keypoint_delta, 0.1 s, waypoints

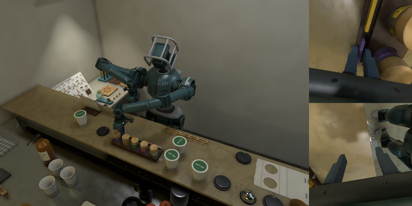R -176 952 1281, 0 100 0, 45 0 89, 60. L -249 1016 1064, 1 100 1, -45 1 -89, 13. Base. Camera 1063, -1 58 81, 100 2 0

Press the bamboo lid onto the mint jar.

R500500500500500501500499501 L502488499496499502496499502 B500500500
